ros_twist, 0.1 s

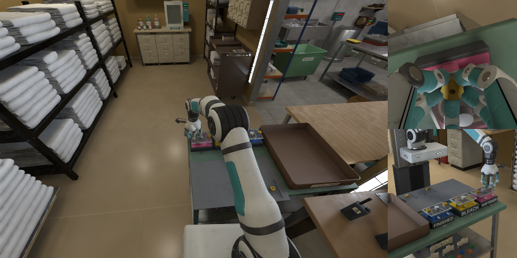R 705 178 947, 1 1 -100, 42 -91 0, 20, tips 0 -19 147, 17 -6 147, 10 14 147, -11 14 147, -16 -6 146. Base. Camera 25 187 1673, 72 -2 -70, -2 -100 0

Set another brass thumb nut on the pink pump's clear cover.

twist: {linear: {x: 0.000, y: 0.000, z: 0.000}, angular: {x: 0.00, y: 0.00, z: -1.92}}
gripper: {position: 0.005}
thumb: {thumb_x: 0.000, thumb_y: 0.000, thumb_z: 0.000}
index: {index_x: 0.000, index_y: 0.000, index_z: 0.000}
middle: {middle_x: 0.000, middle_y: 0.000, middle_z: 0.000}
ring: {ring_x: 0.000, ring_y: 0.000, ring_z: 0.000}
little: {little_x: 0.000, little_y: 0.000, little_z: 0.000}
cmd_vel: {linear: {x: 0.000, y: 0.000}, angular: {z: 0.00}}
